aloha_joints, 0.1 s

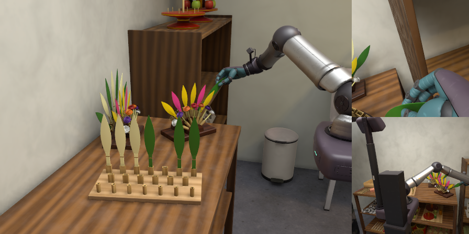R joints 49 66 -30 55 98 77 -51, 548 -474 189, 48 63 -61, 84 -54 9, 0, tips 17 43 123, 22 56 123, 4 54 121, -10 40 67, -22 39 60. Torso joints 684. Base. Camera 286 1084 619, 27 -89 -35, -96 -29 -1
[0.857, 1.159, -0.521, 0.953, 1.708, 1.351, -0.885, 0.00, 0.017, 0.043, 0.123, 0.022, 0.056, 0.123, 0.004, 0.054, 0.121, -0.010, 0.040, 0.067, -0.022, 0.039, 0.060, 0.684, 0.000, 0.000, 0.000]

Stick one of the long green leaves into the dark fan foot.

[0.830, 1.161, -0.508, 0.991, 1.719, 1.323, -0.917, 0.00, 0.018, 0.066, 0.111, 0.021, 0.045, 0.118, 0.005, 0.044, 0.116, -0.010, 0.040, 0.067, -0.021, 0.039, 0.060, 0.684, 0.000, 0.000, 0.000]
